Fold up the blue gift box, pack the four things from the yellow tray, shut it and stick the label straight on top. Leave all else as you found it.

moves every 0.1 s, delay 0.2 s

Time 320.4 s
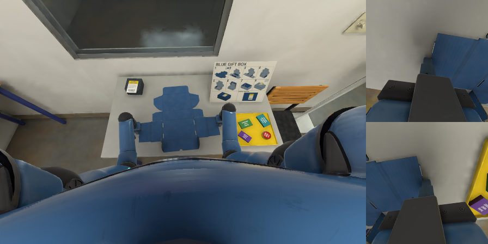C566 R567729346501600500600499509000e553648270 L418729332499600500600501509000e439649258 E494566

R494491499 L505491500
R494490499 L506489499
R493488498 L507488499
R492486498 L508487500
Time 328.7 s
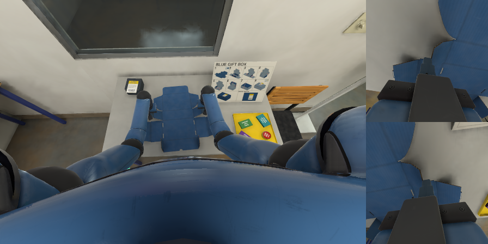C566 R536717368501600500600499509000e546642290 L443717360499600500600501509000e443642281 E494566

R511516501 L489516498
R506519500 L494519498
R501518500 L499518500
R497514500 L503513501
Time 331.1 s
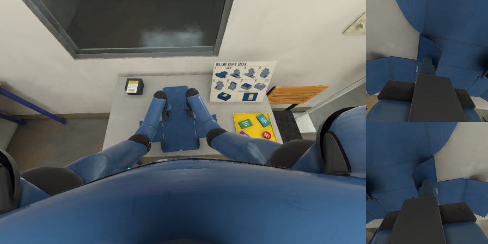C566 R511721365500600500600500509000e536639294 L468721362500600500600500509000e453638287 E494566

R500510499 L500511500
hold
hold
hold
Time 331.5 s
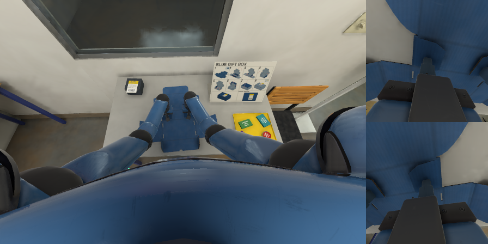C566 R510726366500600501600500509000e535638296 L469727362500600500600500509000e454636290 E494566

hold
R502488500 L499492500
R506473500 L497483500
R514462501 L494475500
R520460500500499500514 L491472498
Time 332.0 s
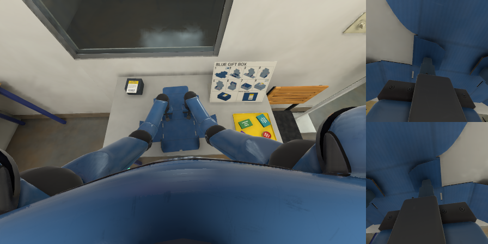C566 R511723365500600500600500509000e537640292 L469724361500600500600500509000e453637287 E494566

R516467495502494501508 L486471497
R508478489504488502514 L483472494
R499488485505485502500 L484477485
R493495484506485503521 L487483476501500500500
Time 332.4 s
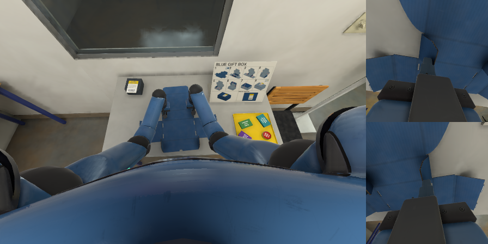C566 R517708364498600503599501516000e541644285 L464712361500600501600500509000e450641282 E494566

R491498483506484503500 L492490469502500500500
R490499483506484503514 L497496465502500501500
R490499483506484503500 L500499464502500501500
R490499483505484503507 L500500464502500500500
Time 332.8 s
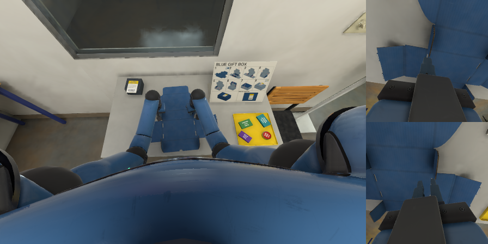C566 R514706357493599511592503539028e544647274 L459706350500600503600499508000e447647267 E494566

R490499483505484503500 L499500465502500500500
R489500483506485503506 L499500465
R489500484506485504500 L500500465501500501500
R488500485505484504506 L501500464502500500500
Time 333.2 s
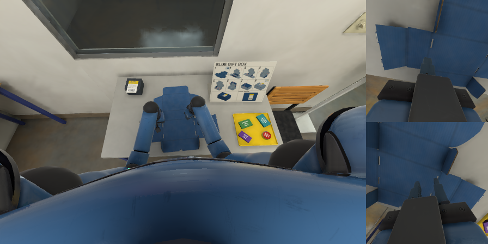C566 R509705350485597516580502560041e547649264 L459705334500600506600500508000e445650250 E494566

R486501487504484504500 L503500464
R484503489504484505504 L504501465501500500500
R483505492504485506500 L505502466
R481506494503485507504 L506502465
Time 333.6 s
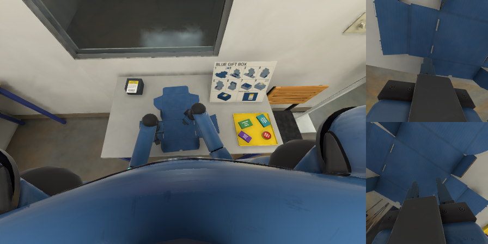C566 R503706344475595519563501578052e549650258 L460705318500600509600500508000e441650234 E494566

R480506496502484507500 L507502465
R479506497502484507504 L507502466
R479507496502485507500 L507504466
R480507496502485507504 L506506469
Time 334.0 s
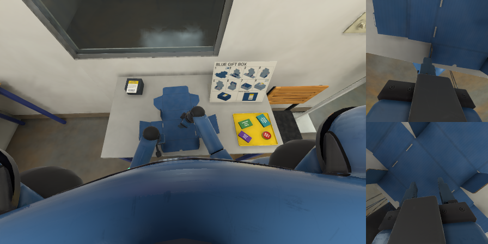C566 R495708341461591515542503591060e548650259 L462706303499600509600500508000e435647221 E494566

R480506496502485507500 L505513478
R479506496502485507504 L504520489
R480507495502484507500 L502524496
R480506496502484507503 L501523500
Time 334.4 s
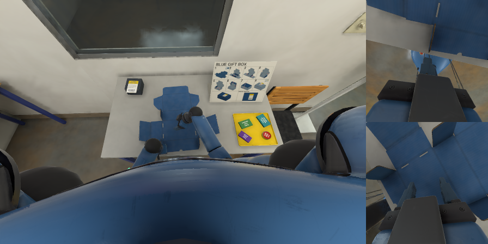C566 R486711340449586508519503598068e546649263 L465711291499600509600500508000e430645215 E494566

R481506496502485507500 L501522501
R483505496502487506500 L501519501
R490503497501493503500 L501511500
R497500499500498501500
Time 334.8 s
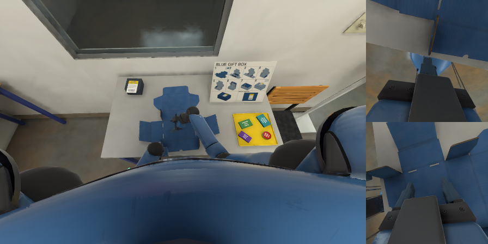C566 R477714337440580497495500600071e543648269 L465721291499600509600500508000e430645216 E494566

hold
hold
R493514498
R486527496500499500500 L499499501
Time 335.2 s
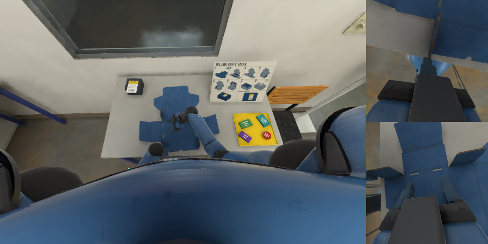C566 R475715337439579495491500600071e543648270 L466723291499600509600500508000e430645217 E494566

R486526496 L499500501500499500500
R490520498 L499500501
R494514498 L500500501
R497510499 L500499501
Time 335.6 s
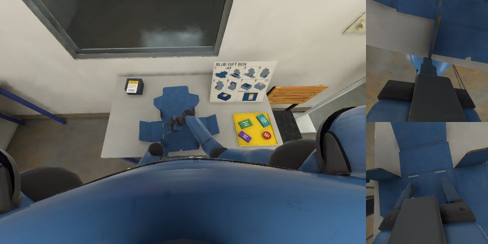C566 R470725336439579494490500600071e540647274 L465723291499600509600500509000e431645217 E494566

R498510498
hold
hold
hold
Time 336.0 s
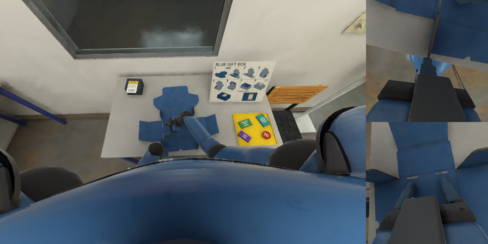C566 R468726337438578494490499600071e538646277 L465722292499600509600500509000e430646218 E494566

hold
L499501502
L498501503
hold
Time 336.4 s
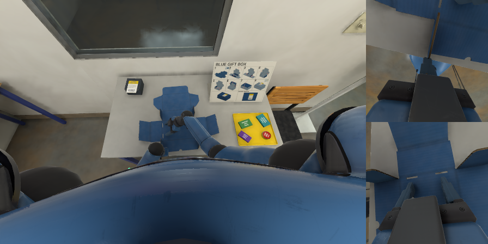C566 R469726337438578494490500600071e538646276 L465722292499600509600500509000e430646218 E494566

hold
R498510498
hold
L499495504499500500500
L499487509
